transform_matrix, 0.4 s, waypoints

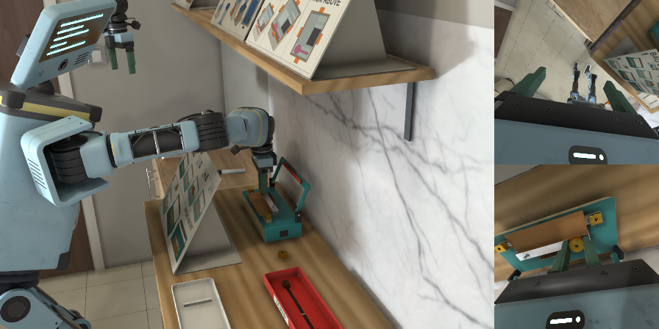R 629 -295 93, -1 1 -100, 52 85 0, 25. L 451 192 455, 0 0 -100, 0 -100 0, 110. Base. Camera -401 -1426 799, 60 70 -38, 74 -67 -5
right matrix: -0.854 0.520 -0.008 0.629 0.519 0.854 0.010 -0.295 0.012 0.004 -1.000 0.093; gripper: 0.025
left matrix: 1.000 0.000 0.000 0.451 0.000 -1.000 0.000 0.192 0.000 0.000 -1.000 0.455; gripper: 0.110
base: 0.000 0.000 0.000

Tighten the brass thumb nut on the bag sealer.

right matrix: -0.065 0.998 -0.008 0.629 0.998 0.065 0.011 -0.295 0.012 -0.007 -1.000 0.093; gripper: 0.000
left matrix: 1.000 0.000 0.000 0.451 0.000 -1.000 -0.001 0.192 0.000 0.001 -1.000 0.455
